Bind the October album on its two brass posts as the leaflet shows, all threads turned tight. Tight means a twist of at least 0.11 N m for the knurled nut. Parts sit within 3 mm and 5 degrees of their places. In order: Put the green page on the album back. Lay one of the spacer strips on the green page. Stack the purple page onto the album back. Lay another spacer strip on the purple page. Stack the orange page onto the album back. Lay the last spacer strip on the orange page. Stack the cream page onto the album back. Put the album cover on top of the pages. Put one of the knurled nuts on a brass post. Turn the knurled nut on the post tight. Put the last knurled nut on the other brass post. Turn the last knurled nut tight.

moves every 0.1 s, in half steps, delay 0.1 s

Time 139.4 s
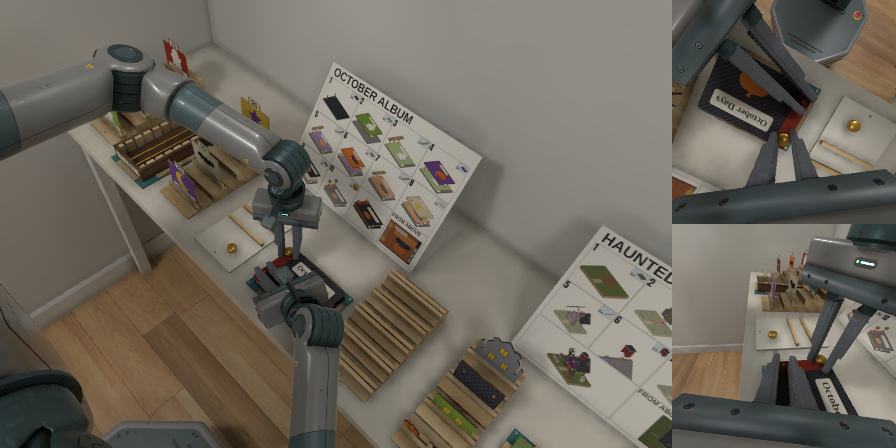C551 R474720395457550576587500550016e496709262 L486722406500600500402500520021e411637442

L500498500501558498500
L500498500501556498500
L500498500501556498500
L500498500500556500500
L500498500500558500500
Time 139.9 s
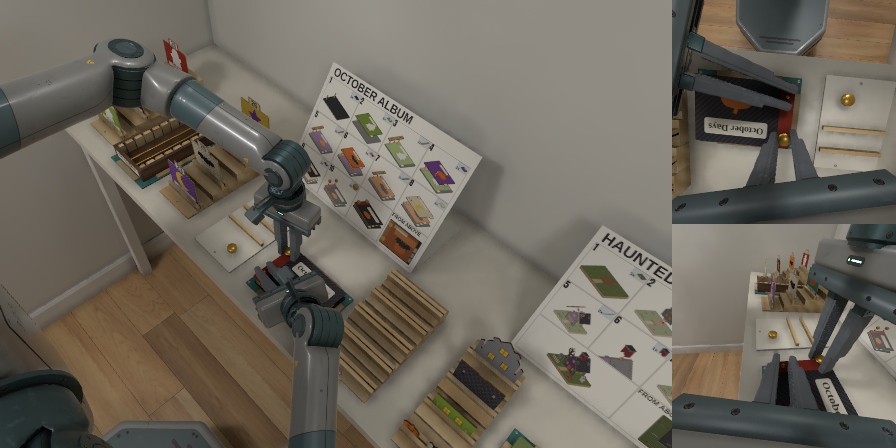C551 R474720395457550576587500550016e496709262 L486722406500600500415500552021e412635442

L500498500500558500500
L500498500500558500500
L500498500501556498500
L500498500501556498500
L500498500501556498500
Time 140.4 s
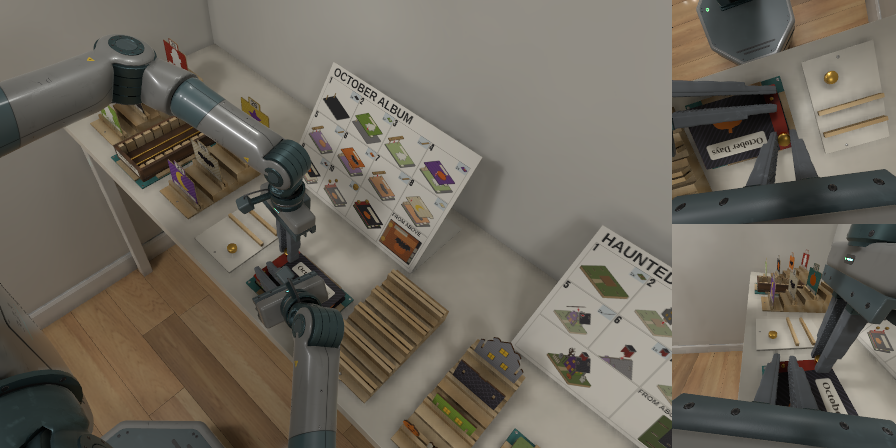C551 R474720395457550576587500550016e496709262 L486722406500600500441500581021e413633442

L500498500500558500500
L500498500500558500500
L500498500500558500500
L500498500501556498500
L500498500501556498500
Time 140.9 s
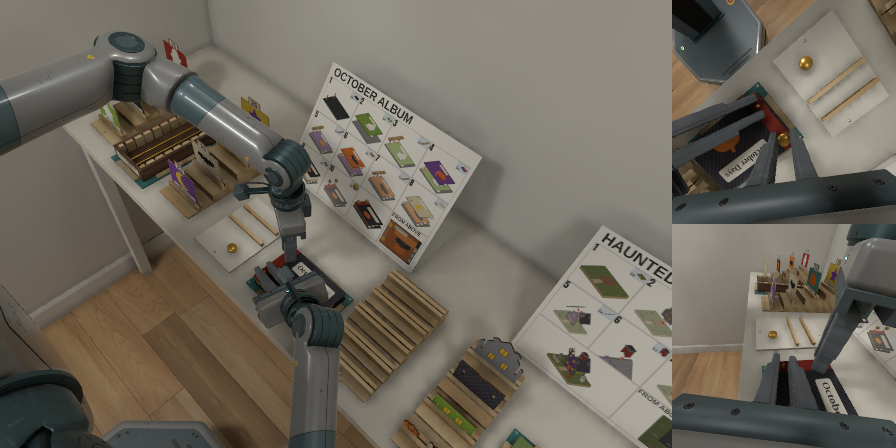C551 R474720395457550576587500550016e496709262 L486722406500600500480500598021e413632442

L500498500501556498500
L500498500500558500500
L498498499502558501500
L498498499502554501500
L498498499500540500500
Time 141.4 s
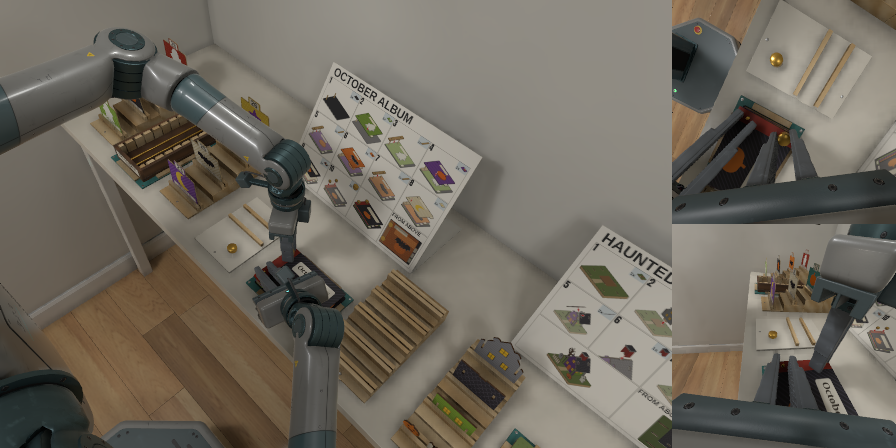C551 R474720395457550576587500550016e496709262 L486722406500600500518500598021e413630443

hold
hold
hold
hold
hold
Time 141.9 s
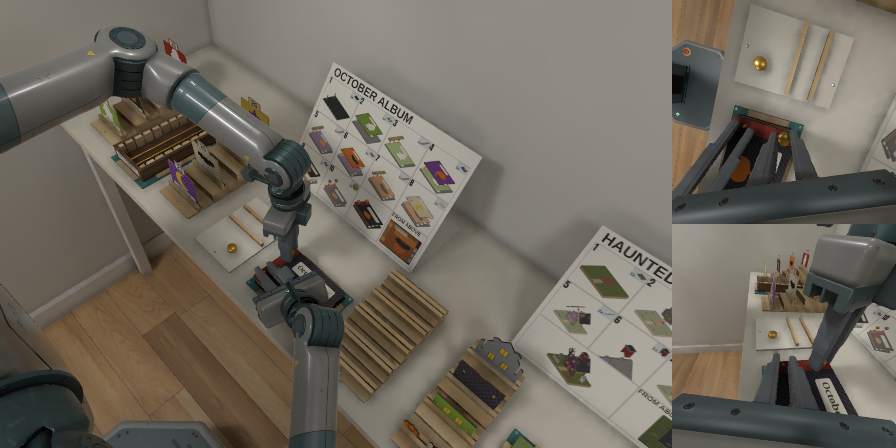C551 R474720395457550576587500550016e496709262 L486722406500600500535500594021e414630443

L498498499500456500510
L498498499500414500508
L498498499500378500500e499514497
L499498497500364500500
L501500498502358501500
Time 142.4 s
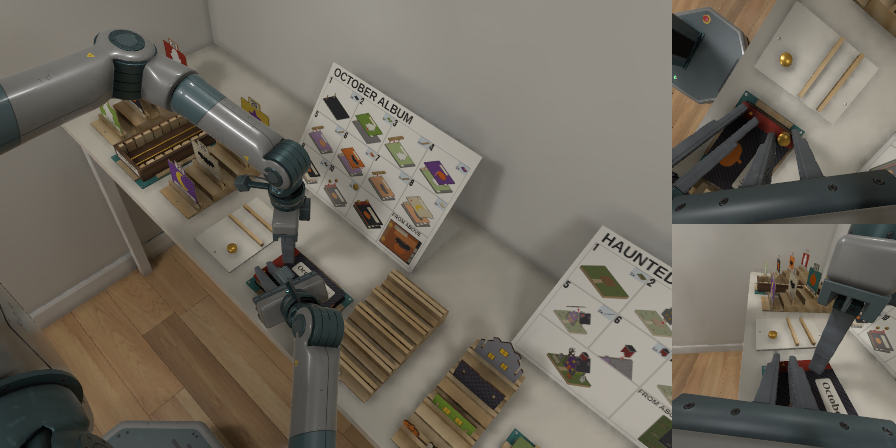C551 R474720395457550575587500550016e496709262 L486722406500600500493500600029e413631443

L499500497500356500500
L499500497501356498500
L498498499501356498500
L498498499500356500500
L498498499500354500500
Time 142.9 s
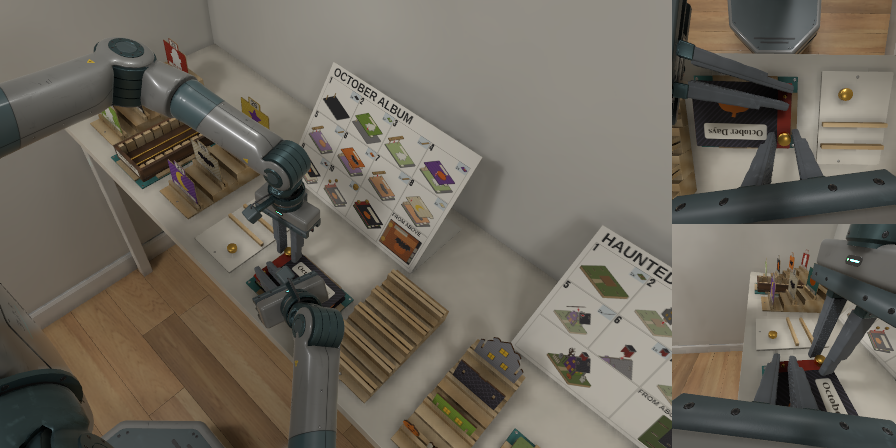C551 R474720395457550576587500550016e496709262 L487722406500600501414500551029e412635442

L500498500500354500500
L498500499500354500500
L498500499501356498500
L498498499501356498500
L498498499501356498500e496524494
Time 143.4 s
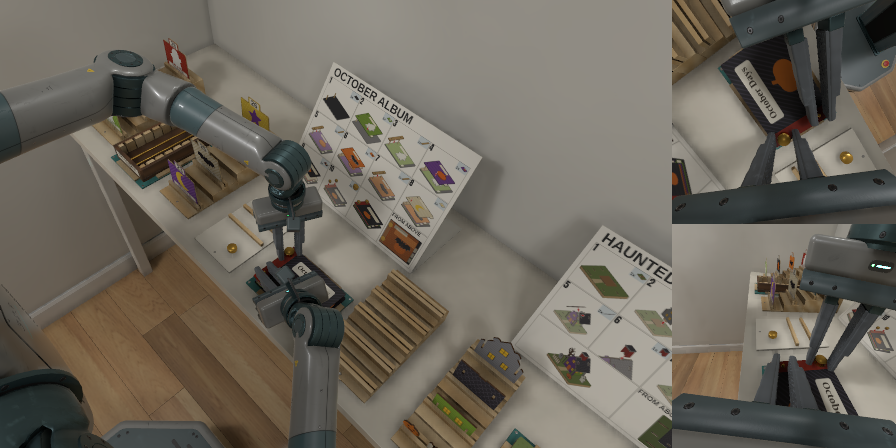C551 R474720395457550576587500550016e496709262 L487722406500600500409500458029e411640441

L500498500500356500500
L498500499500356500500
L498500499500362500500
L498498499500398500500
hold
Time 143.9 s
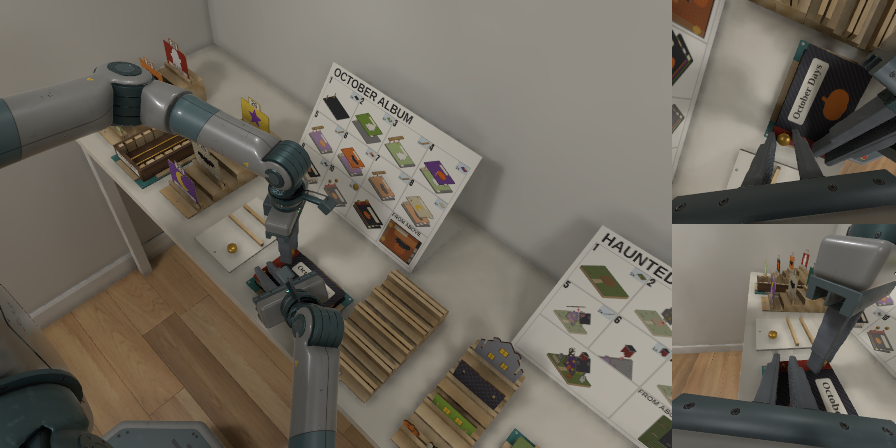C551 R474720395457550576587500550016e496709262 L487722406500600500482500402029e410645440

hold
L500498500501492498500
hold
hold
hold
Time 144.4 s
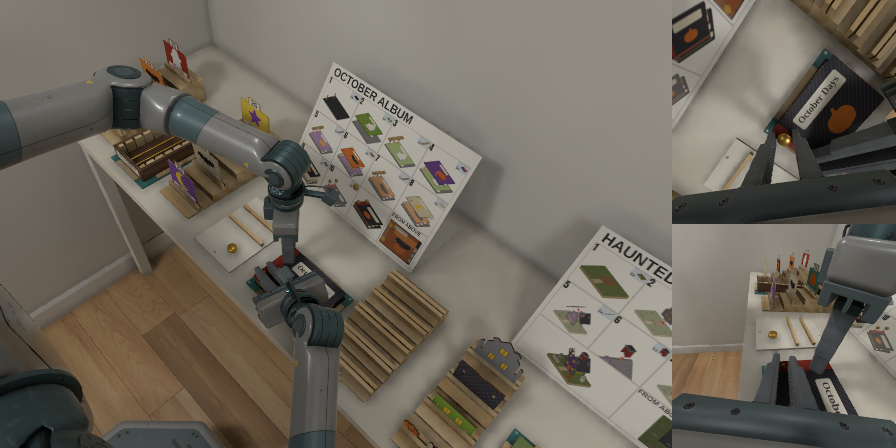C551 R474720395457550576587500550016e496709262 L487722406500600500499500400029e409647440

L499498497500500500481
hold
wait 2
L498498499500502500500
L498498499500516500500
L498498499500534500500
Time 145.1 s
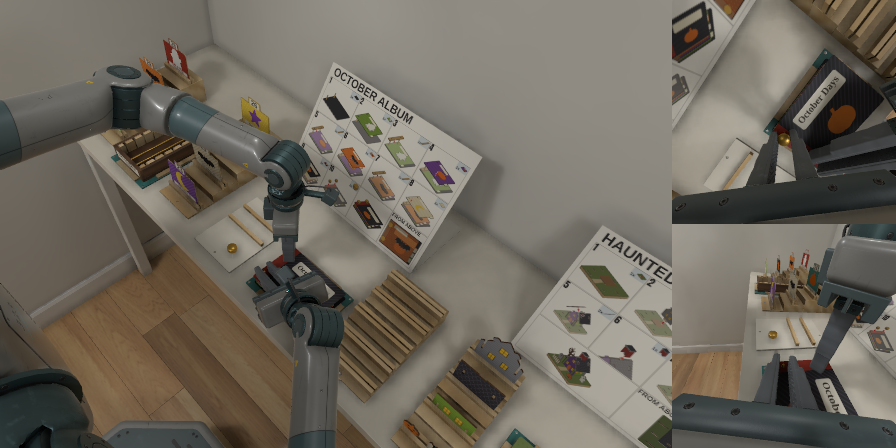C551 R474720395457550576587500550016e496709262 L487722406500600500499500400021e409647440

L498498499500548500500
L498498499500554500500
L498498499500556500500
L498498499500558500500
L498498499500558500500
